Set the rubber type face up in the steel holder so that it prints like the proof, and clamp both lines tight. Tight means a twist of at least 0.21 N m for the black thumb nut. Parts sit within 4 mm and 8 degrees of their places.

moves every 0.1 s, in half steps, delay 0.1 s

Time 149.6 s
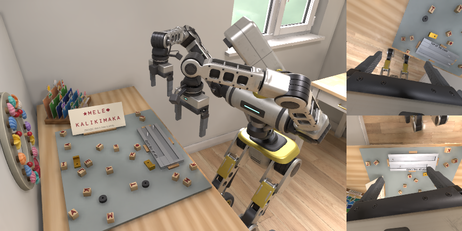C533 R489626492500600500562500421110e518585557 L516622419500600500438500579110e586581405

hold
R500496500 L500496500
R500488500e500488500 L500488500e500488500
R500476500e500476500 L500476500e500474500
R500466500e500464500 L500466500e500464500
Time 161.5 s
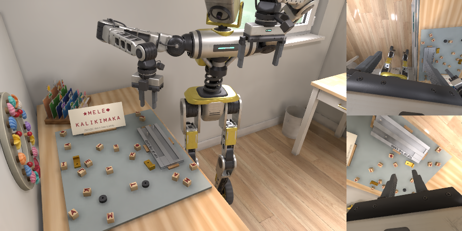C533 R477630461499600495593500464040e432569519 L570576441500600500401500485110e617535494

R465598517498530500500
R465598517498530500500
R467596517498530502500
R467596517498530502500
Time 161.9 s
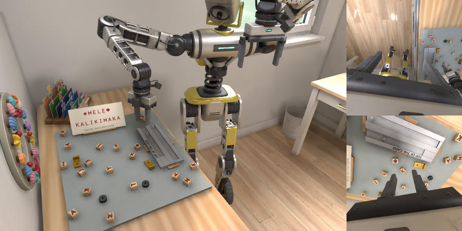C533 R470651464497600494583499444040e433567521 L571576441500600500401500485110e617535494

R470590516498526502500
R472578515498524502500
R478562512498518500500
R485550507498514500500
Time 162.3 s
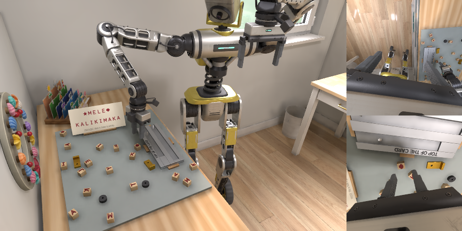C533 R463670468494600494569500428040e432573518 L570576441500600500401500485110e617535494

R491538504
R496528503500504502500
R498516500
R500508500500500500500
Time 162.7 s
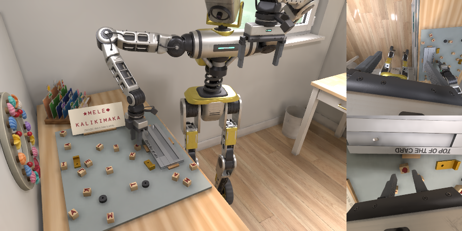C533 R461679469493600494564500423040e431578516 L571576441500600500401500485110e617535494

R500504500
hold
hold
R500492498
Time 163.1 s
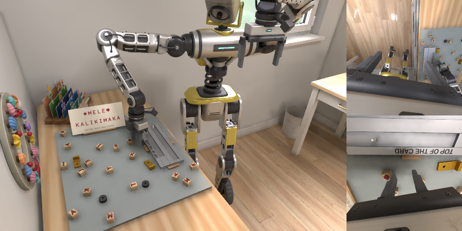C533 R461681469493600494564500423040e431579516 L571576441500600500401500485110e617535494

R500486500
R495484505
R487486515
R473492528500502500500
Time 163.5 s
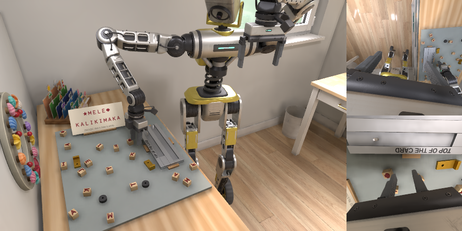C533 R460678469493600494564500423040e431577517 L571576441500600500401500485110e617535494

R462498536500504500500
R467508531
R479516520500502500500
R490516510
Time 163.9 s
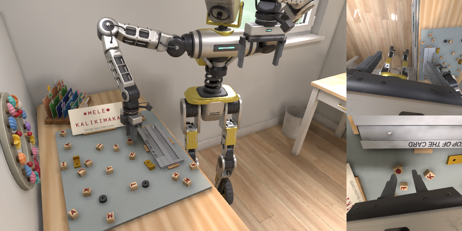C533 R454678475493600494563500422040e433568518 L571576441500600500401500485110e617535494

R496512503
hold
hold
hold
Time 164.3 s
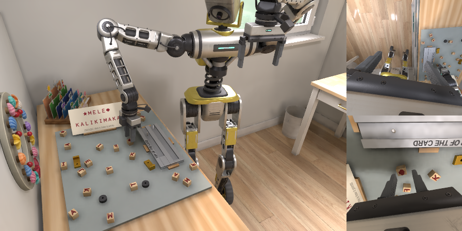C533 R452680477493600494562500422040e433569518 L571576441500600500401500485110e617535494

R497504505
R492510510
R493520507
R498524500
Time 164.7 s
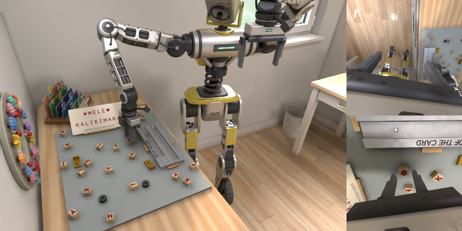C533 R451682478493600494562500422040e433569518 L571576441500600500401500485110e617535494

R500520500
R500514500
R500508500
R500504500500500500460
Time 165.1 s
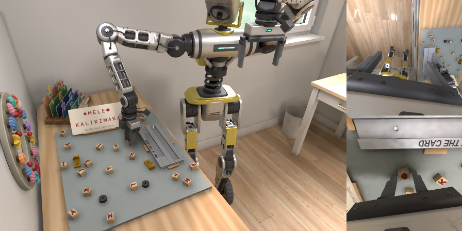C533 R451686478493600494562500422040e432573517 L571576441500600500401500485110e617535494

hold
hold
hold
R500496500
R500480500
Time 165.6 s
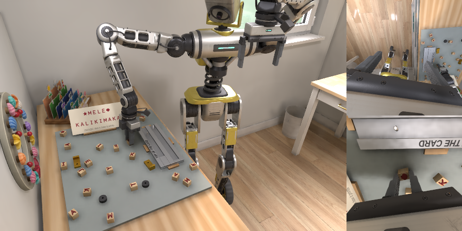C533 R451686478493600494562500422025e432573517 L571576441500600500401500485110e617535494

R502462498500502500500
R507454497500510500500
R517458491500522500500
R529474482502544500500
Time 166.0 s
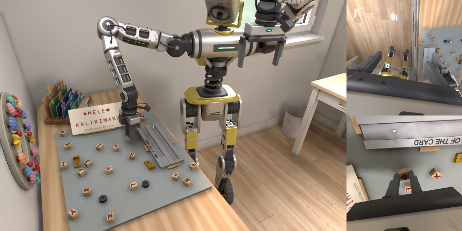C533 R452678477493600494558500419025e433568518 L571576441500600500401500485110e617535494

R544488473502562498500
R557496467500578500500
R564500461498590500500
R566502461498594500500
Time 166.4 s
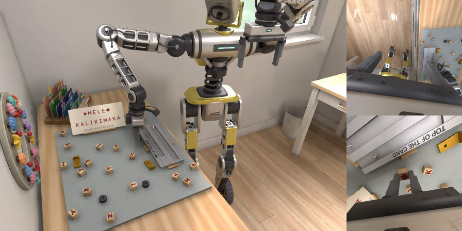C533 R463676471491600499512500401025e431575517 L570576441500600500401500485110e617535494

R566500461500594500500
R568500460500594500500
R566500461500594500500
R561502466500586500500
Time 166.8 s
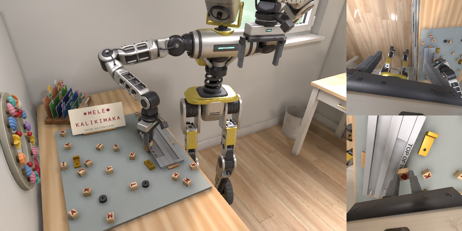C533 R477676463493600505445500417025e432598511 L570576441500600500401500485110e617535494

R551504470500572500500
R537508479500552500500
R522512488498532500500
R511516496498516500500
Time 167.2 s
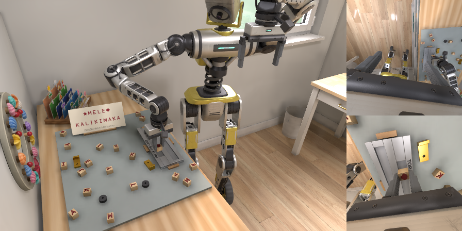C533 R487677457496600508413500451025e439614504 L571576441500600500401500485110e617535494

R504518499500506500500
R500512500
R500506500500500500500
hold
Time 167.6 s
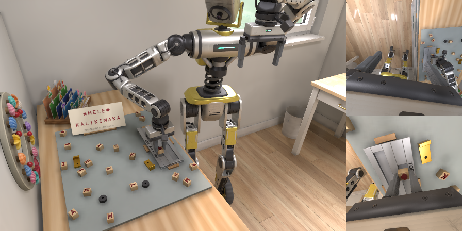C533 R488680457496600508410500455025e440616504 L571576441500600500401500485110e617535494

hold
hold
R502508498500502500500
R502514498
R502516498
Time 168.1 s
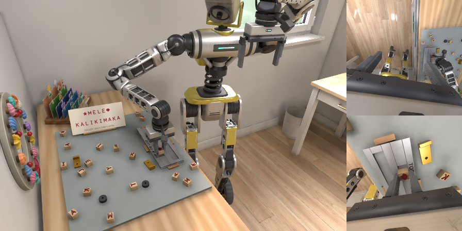C533 R488681456496600508410500456025e440617504 L571576441500600500401500485110e617535494

R501514494
R503512493
R503508493
hold
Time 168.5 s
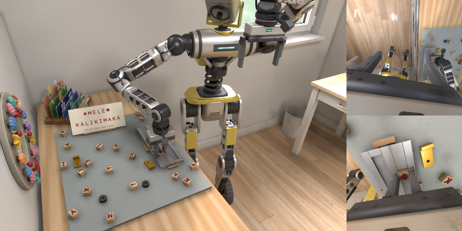C533 R489684455496600508410500456025e441619503 L571576441500600500401500485110e617535494

hold
hold
R500502500500500500513
hold
hold
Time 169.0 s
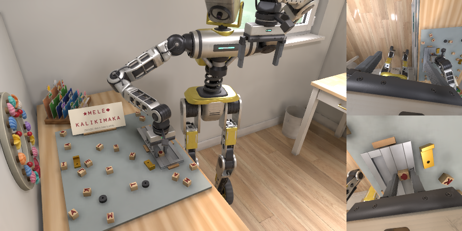C533 R489684455496600508410500456038e442619503 L571576441500600500401500485110e617535494

hold
R500492500
R500478500
R496470499
R485468497500498500500
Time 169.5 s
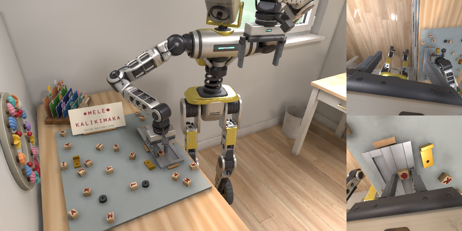C533 R489682455496600508410500456038e441618503 L571576441500600500401500485110e617535494

R466474492500494500494
R443486491500492500500
R422496488500490500500
R408500485500486500500
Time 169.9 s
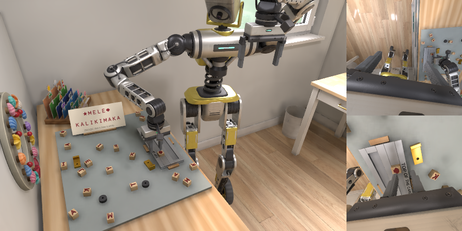C533 R482677454496600508412500453032e438612505 L571576441500600500401500485110e617535494

R401500484500484500500
R399500485500486500500
R399500485500486500500
R401500482500486500500
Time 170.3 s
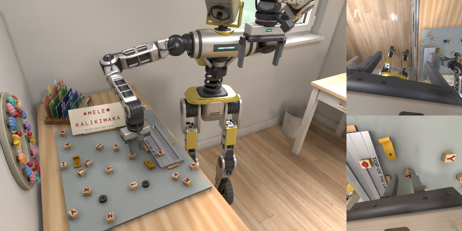C533 R461677451496600507417500444032e434602509 L571576441500600500401500485110e617535494

R401500482500484502500
R399500485500484502500
R399498485500486500500
R401498482500486500500
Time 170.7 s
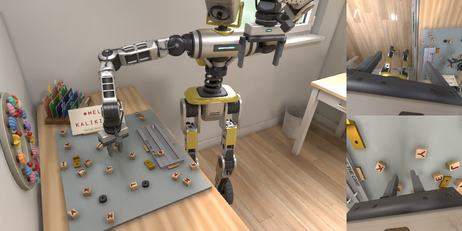C533 R439677447495600507424500435032e433598511 L571576441500600500401500485110e617535494

R407502483500486500500
R416504486498486502500
R435508490498488502500
R458514494
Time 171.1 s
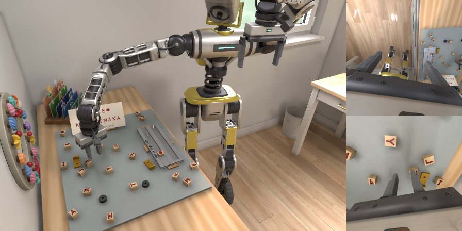C533 R419677444494600506431500428032e434602508 L570576441500600500401500485110e617535494

R477516496500496502500
R489514498
R496508499500500500500
hold
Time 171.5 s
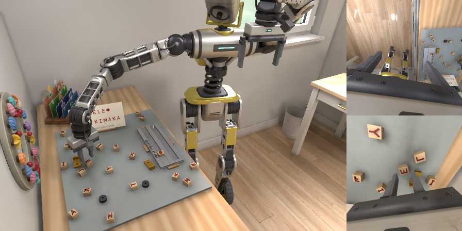C533 R412680443493600506433500425032e435605506 L571576441500600500401500485110e617535494

hold
hold
R502512500
R502526500500502500500
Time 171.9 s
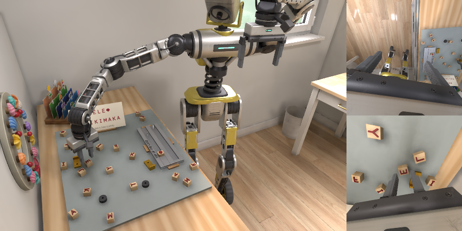C533 R412681442494600506433500426032e436606506 L571576441500600500401500485110e617535494

R502528500
R500520500
R500510500
R500504500
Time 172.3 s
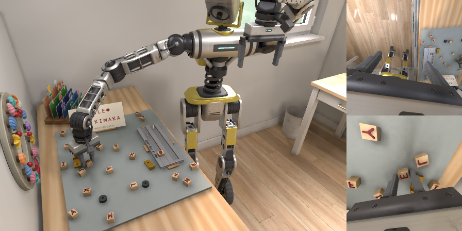C533 R413686442494600506433500426032e437609505 L571576441500600500401500485110e617535494

R500502500
hold
R500500500500500500468
R500500500
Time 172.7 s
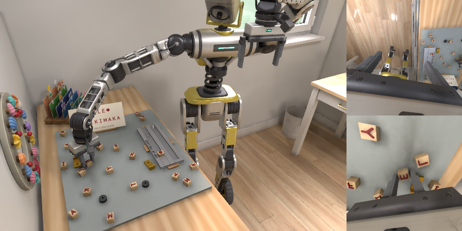C533 R413686442494600506433500426032e437609505 L571576441500600500401500485110e617535494

hold
hold
R500496500
R500480500
R502462502
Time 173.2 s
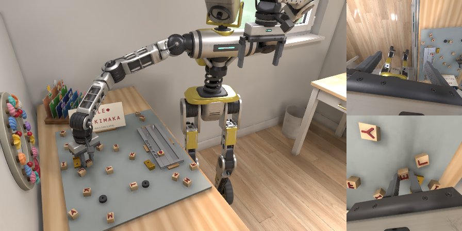C533 R413686442494600506433500426025e437609505 L571576441500600500401500485110e617535494

R511454504500502500500
R523458506500504500500
R543472510500506500500
R562488517500510500500
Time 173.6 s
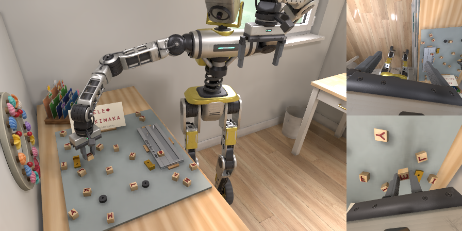C533 R416676443493600506431499428025e434603508 L571576441500600500401500485110e617535494

R582498523502512500500
R592500525502514498500
R595500527500514498500
R595500527500514500500
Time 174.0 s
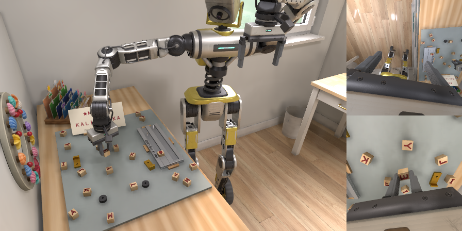C533 R434676448494600507425500434025e432596512 L571576441500600500401500485110e617535494

R594500525500514500500
R596500524500514498500
R596502524502516498500
R594502525502516500500
